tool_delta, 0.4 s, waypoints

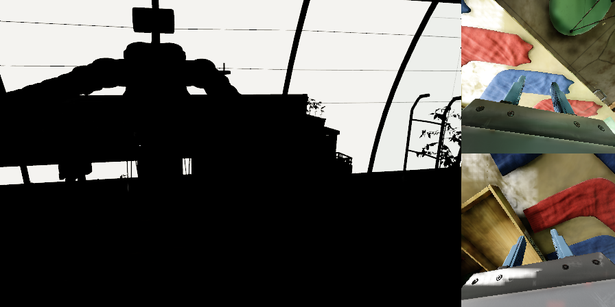R -471 364 948, 0 100 0, -1 0 100, 51. L -308 365 1269, 1 100 0, 77 -1 64, 51. Base. Camera 1282, 0 23 97, 100 -1 0

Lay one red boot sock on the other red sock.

R510498561501500481492 L526449562500501489492 B500500500
